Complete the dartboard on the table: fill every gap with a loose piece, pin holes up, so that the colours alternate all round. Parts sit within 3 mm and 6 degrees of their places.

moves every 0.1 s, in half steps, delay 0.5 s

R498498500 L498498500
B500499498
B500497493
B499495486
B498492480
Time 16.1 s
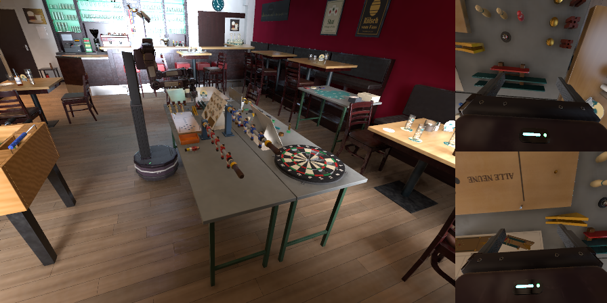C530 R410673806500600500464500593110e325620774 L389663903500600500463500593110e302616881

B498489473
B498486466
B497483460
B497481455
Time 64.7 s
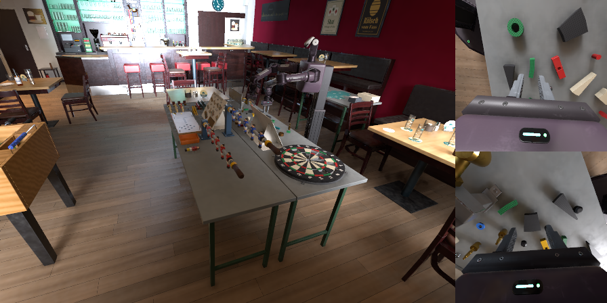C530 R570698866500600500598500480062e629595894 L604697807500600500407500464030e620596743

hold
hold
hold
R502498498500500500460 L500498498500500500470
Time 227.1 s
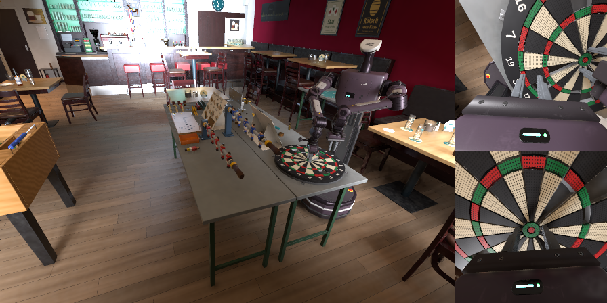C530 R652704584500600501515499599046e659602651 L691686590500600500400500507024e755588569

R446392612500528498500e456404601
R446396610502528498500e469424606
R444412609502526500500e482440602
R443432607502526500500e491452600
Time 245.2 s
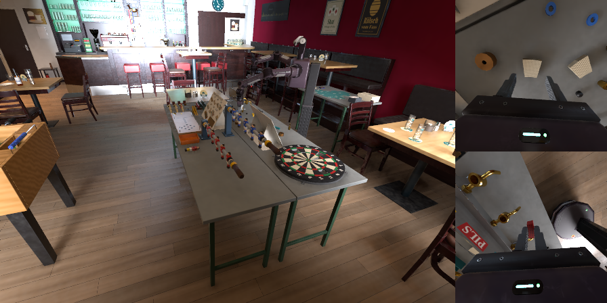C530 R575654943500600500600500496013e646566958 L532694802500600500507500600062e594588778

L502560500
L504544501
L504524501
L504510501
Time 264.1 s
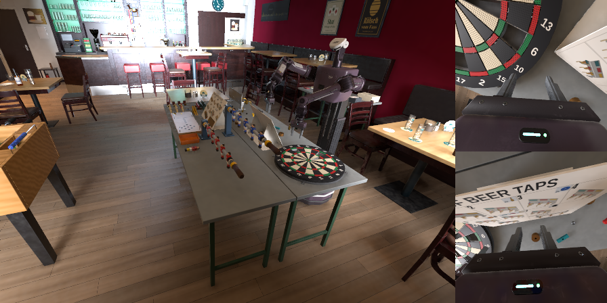C530 R584654701500600500477500597038e623562763 L638687649500600500425500566061e696575626

B497433494
B497432494
B497431494
B497431494
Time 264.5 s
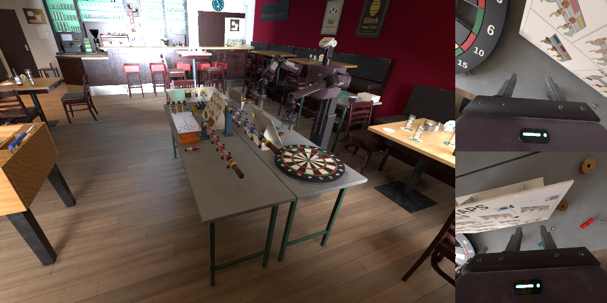C530 R569654733500600500479500598038e611562790 L622687680500600500426500568061e682575652

B497432494
B497432494
B497432494
B497432494
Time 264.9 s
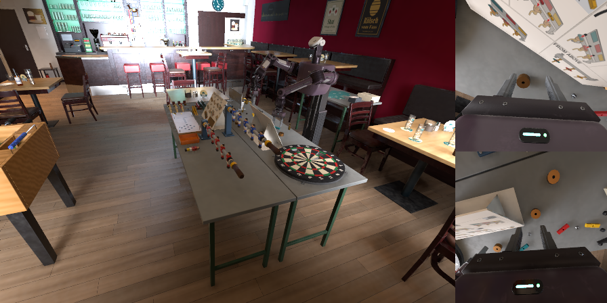C530 R558654759500600500481500598038e598562820 L609686706500600500427500569061e667575681

B497434494
B497435494
B497436494
B497437494
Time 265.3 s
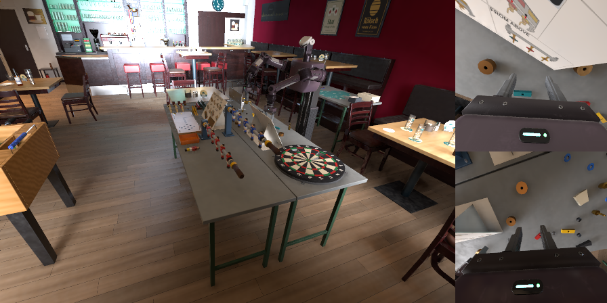C530 R545654790500600500482500598038e586562850 L595686736500600500429500570061e652575709

B498439494
B498441495
B498444495
B497446495
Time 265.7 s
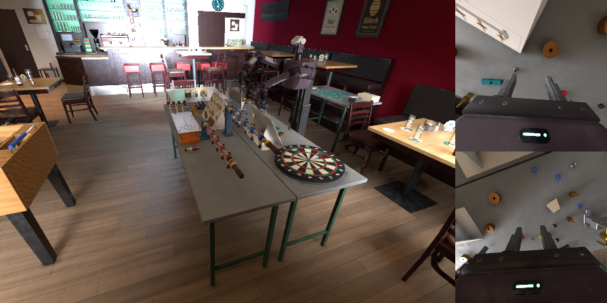C530 R533654820500600500484500599038e576562879 L582686764500600500430500571061e639575737

B497448495
B498450496
B499453496
B498456496
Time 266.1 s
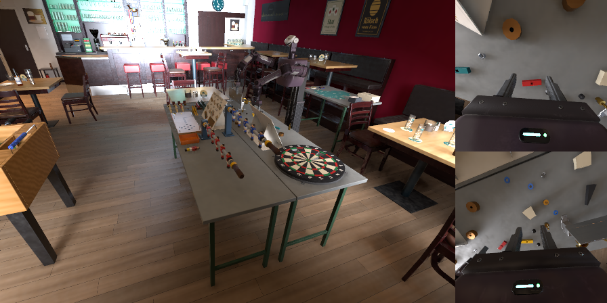C530 R522654847500600500486500599038e566562905 L571686791500600500431500573061e627575762

B498460496
B498463497
B499466497
B499469497
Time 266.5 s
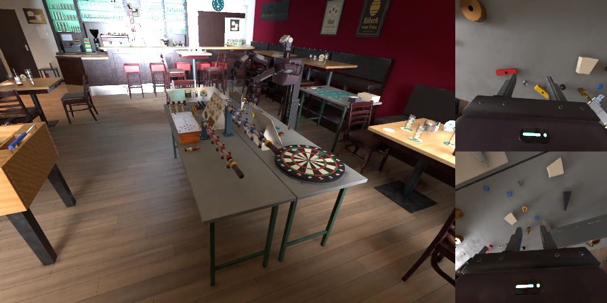C530 R513654872500600500487500599038e559562927 L561686815500600500432500574061e618575784

B499472497
B499476498
B499480499
B499484499
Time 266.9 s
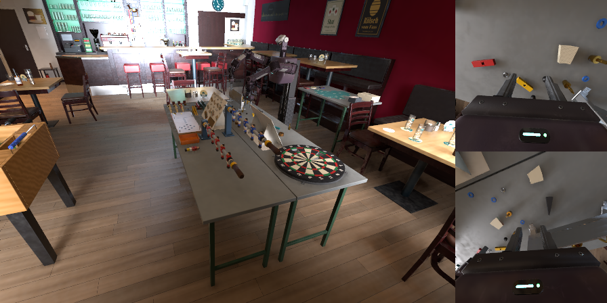C530 R508654889500600500488500599038e554562944 L555686832500600500433500574061e611575800

B500487499
B500491499
B500495499
hold
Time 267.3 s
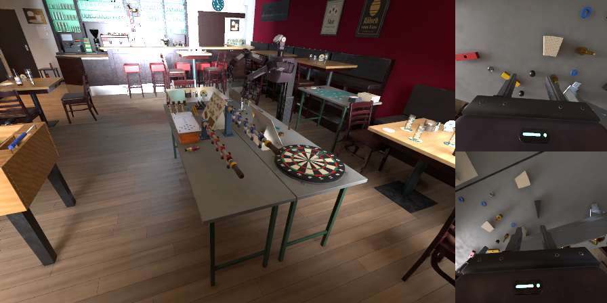C530 R504654899500600500489500599038e550562955 L551686842500600500433500575061e606575811

hold
hold
hold
hold
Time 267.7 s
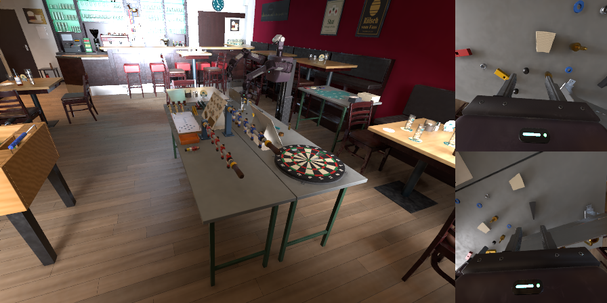C530 R503654903500600500489500599038e549562959 L549686845500600500434500575061e604575815

hold
R505520507 L492498498
R506542511 L479498494
R506564511 L458498488
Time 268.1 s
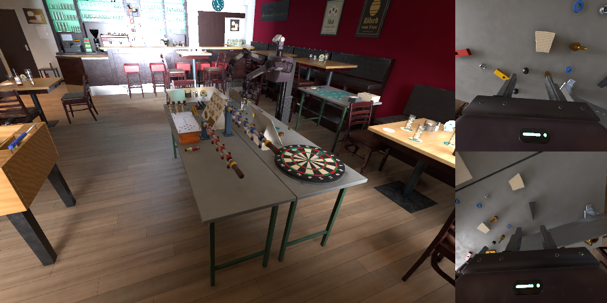C530 R503654902500600500489500599038e549562959 L549686845500600500434500575061e604575815

R503576507 L442498483e474530528
R501582504e487566485 L439500480
R502582500e491564484 L445506481
R504580501500500500500 L460516488
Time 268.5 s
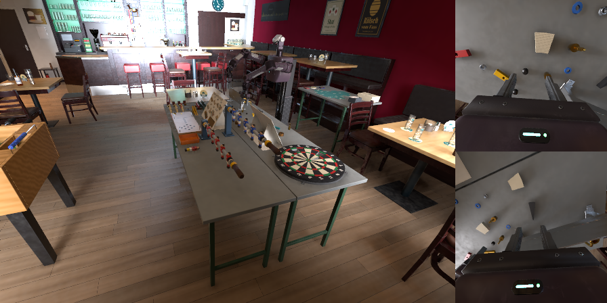C530 R503659904500600500489500599038e548564960 L547686844500600500434500575061e603576816

R504574501 L481524494
R504562501 L495526495500502502500
R504550501 L502522498
R504534501 L504514501
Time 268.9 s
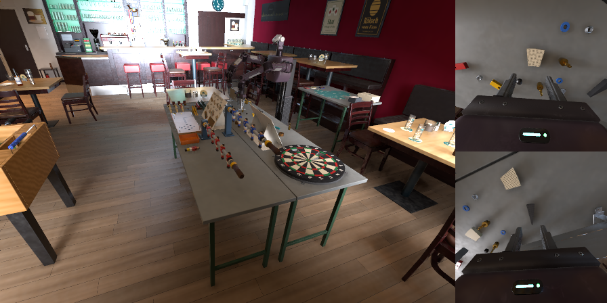C530 R503677904500600500489500599038e545575959 L534687840500600500434500575061e598581823

R502520502 L502508500
R502508502
hold
hold
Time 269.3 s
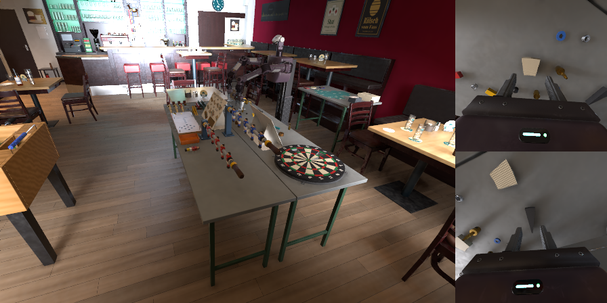C530 R503691904500600500489500599038e545584956 L531693839500600500434500575061e596585826

R504522499 L504524499500498500500
R504548499 L506550499e493550517
R504564501e509558473 L506564499
R500560500e514564478 L502560498
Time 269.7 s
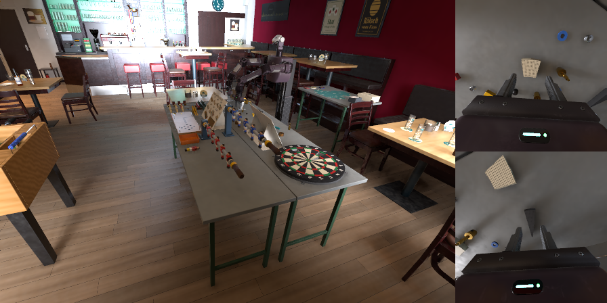C530 R503694904500600500489500599038e545586955 L531694839500600500434500575061e595586826

R504544503e512552482 L502544500
R504524503e509530483 L504524503
R506510503 L506510501
hold
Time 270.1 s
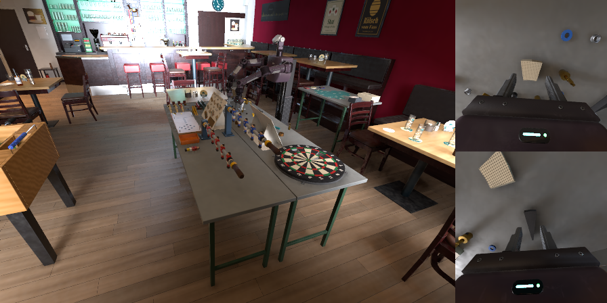C530 R503705904500600500489500599038e546593952 L531705839500600500434500575061e595594828

R504498501
hold
hold
hold
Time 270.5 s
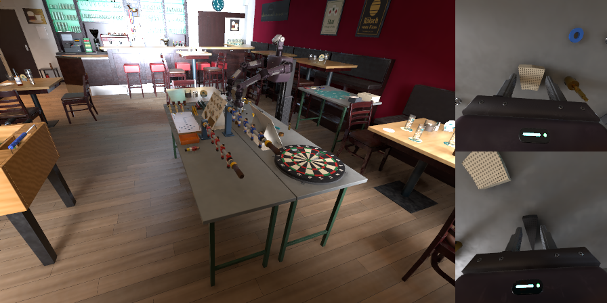C530 R503710904500600500489500599038e547600951 L531710839500600500434500575061e594599831

R504498501500500500462 L504498501500500500460
L504498501500500500460
R504498503 L504498501500500500460
hold
L502498500500500500460
L502498500500500500490
L504498501500500500490
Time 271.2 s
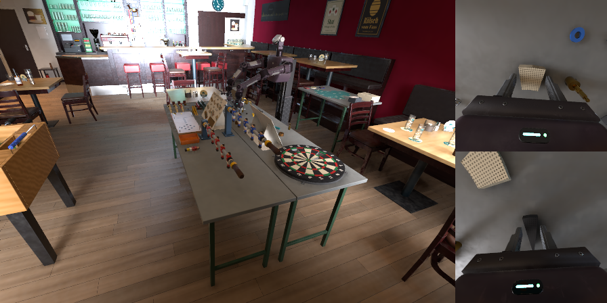C530 R503710904500600500489500599038e548600951 L531710839500600500434500575061e594599831

L506498501500500500490
hold
hold
hold
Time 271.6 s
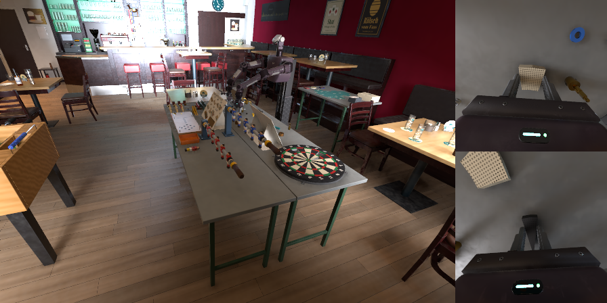C530 R503710904500600500489500599023e547600951 L531710839500600500434500575047e594599831

hold
hold
R504476501 L504476501
R504450501 L502450500
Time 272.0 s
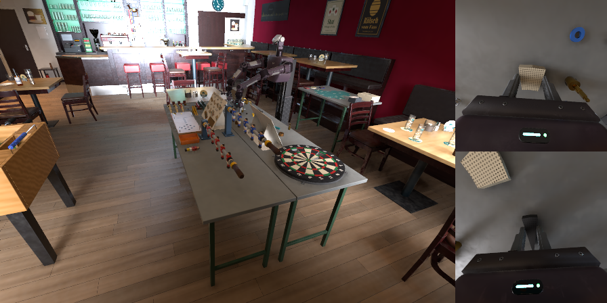C530 R503710904500600500489500599023e547600951 L531710839500600500434500575047e594599831

R502420502 L502420498
R504402501500504500500 L509406498500496500500
R509392494500520500500 L518412483500480500500
R518392481500540500500 L529436465500460500500
R525394466500566498500e502458492 L544466441500434500500
R531394455500586498500e507448475 L558490422500414498500
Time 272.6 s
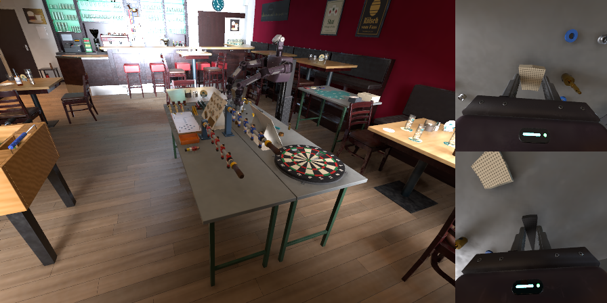C530 R503701904500600500489500599023e546593955 L531701839500600500434500575047e595592827

R534394450502594498500e515430464 L563500415500404498500
R536400452502594500500e519432457 L563500415500402500500
R530424461500584500500e519444463 L563498416500404500500
R524452472498568500500e514466468 L561498418500404500500
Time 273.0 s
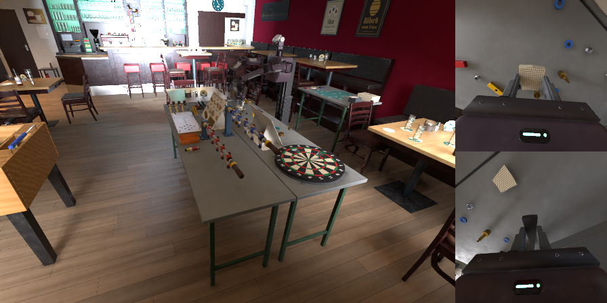C530 R506677900500600499520501598023e545582959 L536686831499600500414500552047e603584816

R513478486500540500500 L560498420500404500500
R505494497500514500500 L561498418500404500500
L561498418500404500500
L561498418500404498500e549506481
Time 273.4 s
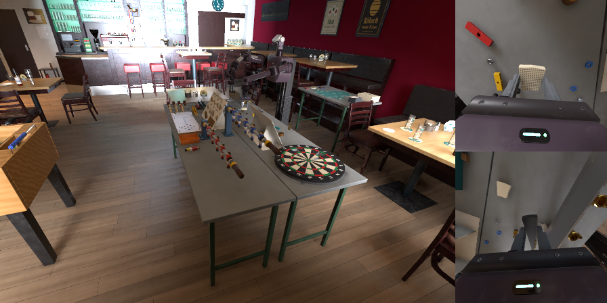C530 R513657889499600500577500564023e548567953 L550686812500600500402500481047e617587802

L561498418498404500500e546500484
L561496418498404500500
L560496420500404500500
L558498422500408500500
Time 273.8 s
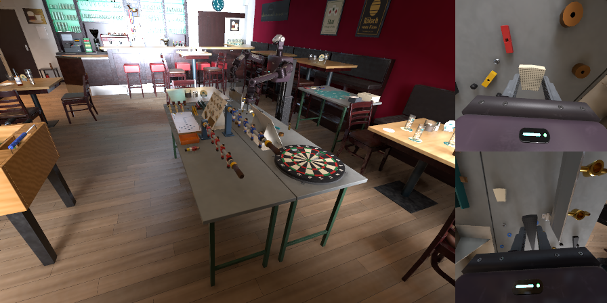C530 R514654887500600500587500549023e549565951 L565686791500600500448500414047e632590794

L546498440500428500500
L532498461500450500500
L516498483498474500500
hold
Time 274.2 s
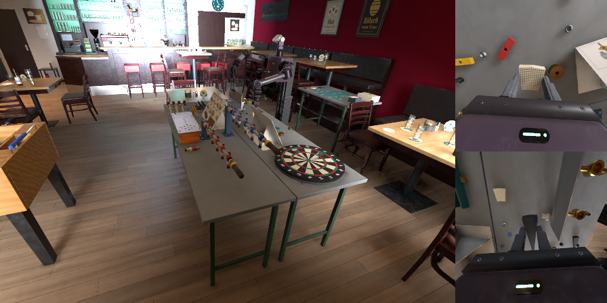C530 R514654887499600500587500549023e549565951 L576686775500600500510500401047e644590790

hold
hold
L502496502
hold
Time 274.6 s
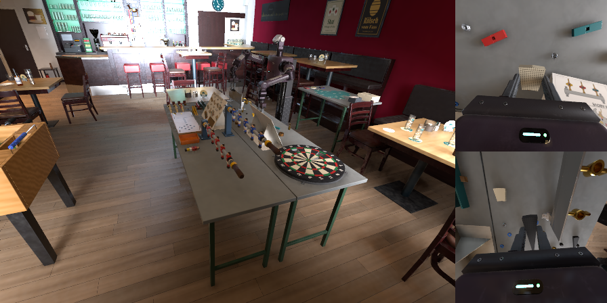C530 R514654887499600500587500549023e549565951 L584686764500600500549500413047e649591789

R501498504
L499496504
hold
R501500504
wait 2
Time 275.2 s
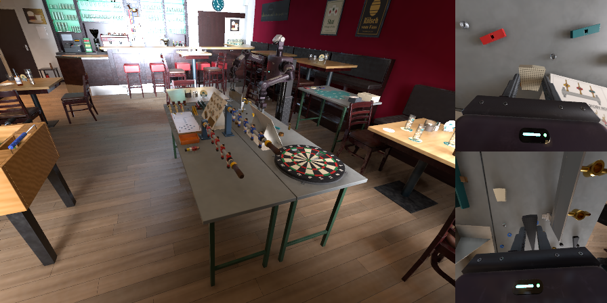C530 R514654887499600500587500549023e549565951 L584686764500600500549500413047e649591789

B500501500
B500504501
B500509501
B500515502
B500520503
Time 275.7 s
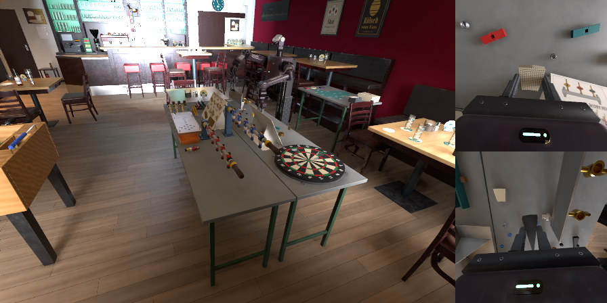C530 R514654887499600500587500549023e549565951 L583686764500600500549500413047e648591789

B500524504
B500528504
B500532504
B500536505
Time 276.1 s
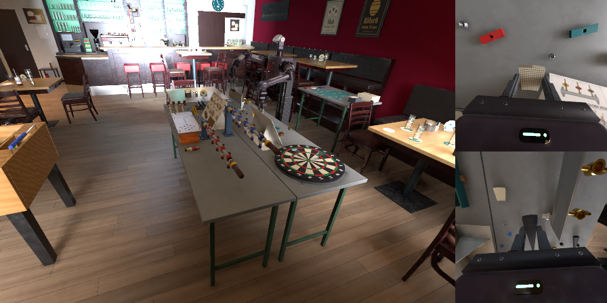C530 R515654885500600500587500549023e550565948 L584686762500600499549499413047e650591786

B500540506
B500544506
B500547507
B500550507
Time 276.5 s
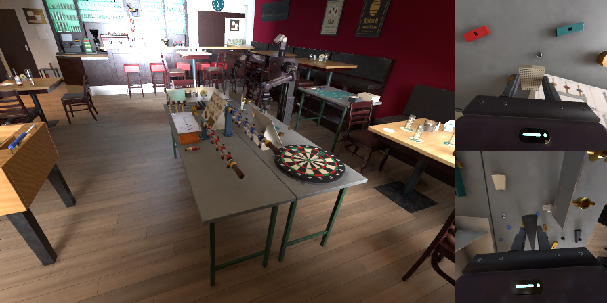C530 R520654872499600500586500550023e554565935 L591686751500600500550500413047e656591775

B500552508
B500555508
B500557508
B500558508
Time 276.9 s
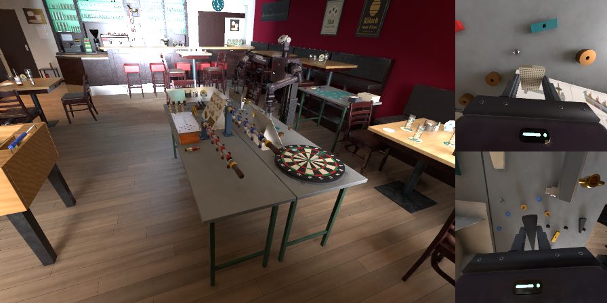C530 R529654850500600500585500552023e561565915 L602686730500600500552499414047e666591757

B500559508
B500560509
B500560509
B499560509
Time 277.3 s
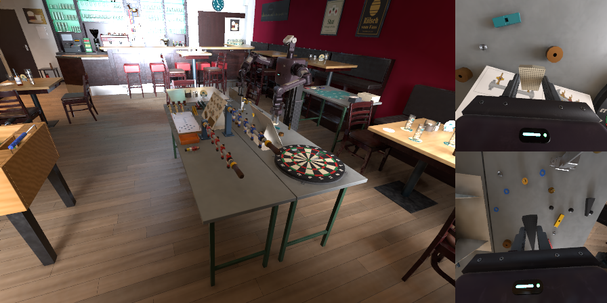C530 R539654825499600500584500554023e570565891 L615686706500600500554500416047e679591735

B499560508
B500559508
B500557508
B500556508
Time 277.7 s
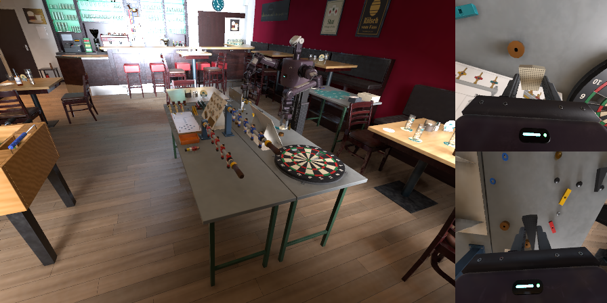C530 R550654800499600500583500556023e581565864 L629686684500600500556500417047e694591711

B500554508
B500551508
B500548507
B500546506
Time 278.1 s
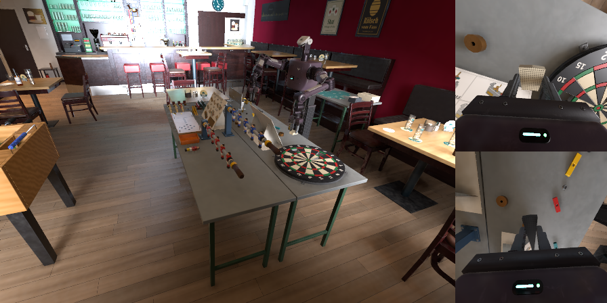C530 R565654770499600500581500558023e593565838 L648686656500600500558500419047e710591688

B500543506
B500539506
B500535505
B500531504
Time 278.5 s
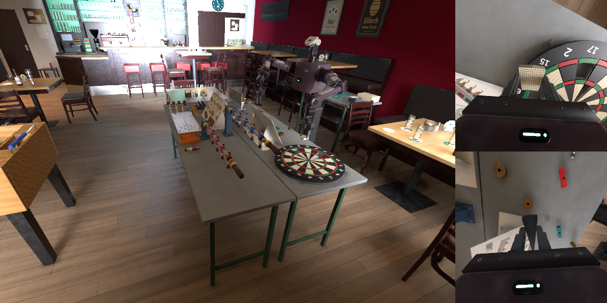C530 R576654749499600500580500560023e603565815 L661686637500600500560500420047e724591668

B500527504
L501496504500500500500 B500523503
L501498504 B500518502
B500513502
